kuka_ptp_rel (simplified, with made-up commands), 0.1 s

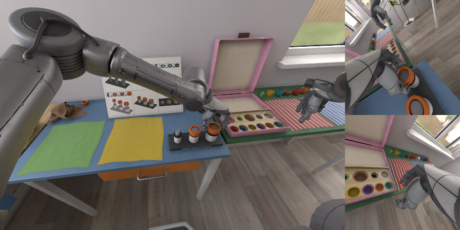R joints 115 122 -112 114 -110 72 -119, 441 -581 907, 0 0 -100, 71 -71 0, 50, tips 13 17 134, 25 84 135, 7 84 135, -11 44 71. L joints 110 21 -95 105 94 -29 17, 480 -240 848, 0 1 -100, 2 100 1, 56, tips 13 -15 134, 25 -87 136, 7 -87 136, -11 -44 71. Torso joints 543. Base. Head -8 42. Camera 136 -15 1249, 74 -10 -67, -14 -99 0

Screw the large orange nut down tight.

R: PTP_REL {A1 -0.02, A2 0.02, A3 -0.04, A4 0.00, A5 -0.02, A6 -0.07, A7 0.00}
R: GRIP(50.7)
L: PTP_REL {A1 -2.31, A2 -0.05, A3 1.79, A4 1.42, A5 -8.48, A6 -5.70, A7 12.22}
L: SET_ring({ring_x 0.0, ring_y 0.0, ring_z 1.7})
